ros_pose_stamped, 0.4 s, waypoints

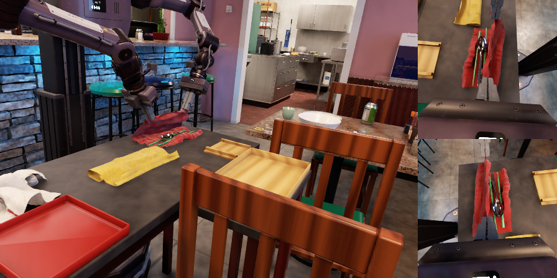R 314 25 96, 0 53 -85, 100 0 1, 2. L 323 221 98, -1 -53 -85, -100 0 0, 2. Base. Camera 987 -743 379, -47 82 -33, 85 52 8
right_pose: {position: {x: 0.3144, y: 0.0251, z: 0.0964}, orientation: {x: -0.679, y: -0.680, z: -0.196, w: 0.192}}
right_gripper: {position: 0.0018}
left_pose: {position: {x: 0.3227, y: 0.2213, z: 0.0975}, orientation: {x: 0.680, y: -0.680, z: 0.192, w: 0.196}}
left_gripper: {position: 0.0017}
base: {forward: 0.0000, left: 0.0000, turn_left: 0.000}

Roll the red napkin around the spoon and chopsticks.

right_gripper: {position: 0.0029}
left_gripper: {position: 0.0028}
base: {forward: -0.0002, left: -0.0001, turn_left: 0.000}
